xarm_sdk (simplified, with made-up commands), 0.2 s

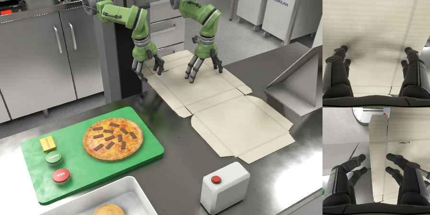R 390 -112 45, 0 19 -98, 1 98 19, 47, tips 18 -32 147, 18 31 147, -18 31 147, -18 -31 147. L 463 108 15, 0 0 -100, 1 100 0, 126, tips 18 75 147, 18 -75 147, -18 -75 146, -18 75 146. Base. Camera 1381 -633 780, -67 39 -63, 50 87 0
right.set_servo_cartesian([389.7, -112.2, 45.0, 168.9, 0.0, 179.3])
right.set_gripper_position(318)
right.move_thumb(18.4, -31.7, 146.5)
right.move_index(18.4, 31.5, 146.9)
right.move_middle(-18.4, 31.5, 146.9)
right.move_ring(-18.4, -31.5, 146.9)
left.set_servo_cartesian([462.7, 107.8, 14.5, 180.0, 0.3, 179.6])
left.set_gripper_position(850)
left.move_thumb(18.0, 74.5, 146.6)
left.move_index(18.4, -74.5, 146.5)
left.move_middle(-18.4, -74.8, 146.4)
left.move_ring(-18.4, 74.5, 146.0)
base.move(0.0, 0.0, 0.0)

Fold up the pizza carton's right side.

right.set_servo_cartesian([389.6, -113.5, 28.7, 164.2, -0.9, 178.8])
right.move_thumb(18.4, -31.6, 146.8)
right.move_index(18.4, 31.8, 147.0)
right.move_middle(-18.4, 31.8, 147.0)
right.move_ring(-18.4, -31.8, 147.0)
left.set_servo_cartesian([458.6, 108.7, 6.7, 179.9, -0.2, 179.6])
left.move_thumb(18.9, 72.6, 147.5)
left.move_index(18.4, -72.9, 147.2)
left.move_middle(-18.4, -71.9, 147.4)
left.move_ring(-18.4, 72.5, 148.0)
base.move(0.2, 0.0, 0.0)
